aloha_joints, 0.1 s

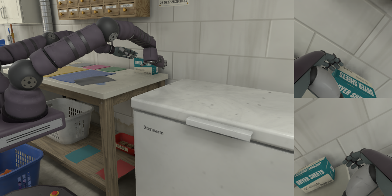R joints 16 52 22 62 40 12 -11, 868 -157 942, 39 81 -44, 90 -43 2, 114, tips 15 -24 137, 21 109 141, 4 109 141, -13 110 136, -28 111 118. L joints 1 69 19 34 8 15 28, 953 70 977, 42 -83 -37, -89 -45 0, 114, tips 15 24 137, 21 -109 141, 4 -109 140, -13 -110 136, -28 -111 118. Torso joints 440. Camera -314 -1067 1181, 74 60 -30, 62 -78 -2
[0.016, 1.198, 0.335, 0.585, 0.139, 0.268, 0.489, 1.00, 0.015, 0.024, 0.137, 0.021, -0.109, 0.141, 0.004, -0.109, 0.140, -0.013, -0.110, 0.136, -0.028, -0.111, 0.118, 0.285, 0.903, 0.389, 1.087, 0.691, 0.209, -0.194, 1.00, 0.015, -0.024, 0.137, 0.021, 0.109, 0.141, 0.004, 0.109, 0.141, -0.013, 0.110, 0.136, -0.028, 0.111, 0.118, 0.440]

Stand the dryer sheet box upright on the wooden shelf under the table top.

[0.095, 1.207, 0.437, 0.634, 0.171, 0.217, 0.376, 1.00, 0.015, 0.024, 0.137, 0.021, -0.109, 0.141, 0.004, -0.109, 0.140, -0.013, -0.110, 0.136, -0.028, -0.111, 0.118, 0.285, 1.041, 0.483, 0.956, 0.721, 0.161, -0.221, 1.00, 0.015, -0.024, 0.137, 0.021, 0.109, 0.141, 0.004, 0.109, 0.141, -0.013, 0.110, 0.136, -0.028, 0.111, 0.118, 0.440]
